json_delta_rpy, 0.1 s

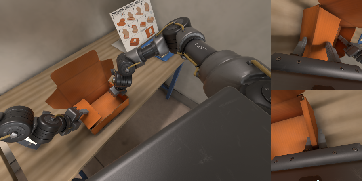R 548 -178 24, 36 8 -93, 22 -97 0, 9. L 470 44 88, 38 -45 -81, 21 -81 54, 54. Base. Camera 109 -36 685, 49 -31 -82, -53 -85 0

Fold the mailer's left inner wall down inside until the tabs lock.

{"right": {"grip": 0.06}, "left": {"position": {"x": 1.2, "y": -1.1, "z": -2.3}, "rotation": {"roll": 5.9, "pitch": 1.5, "yaw": 0.0}, "grip": 0.47}}
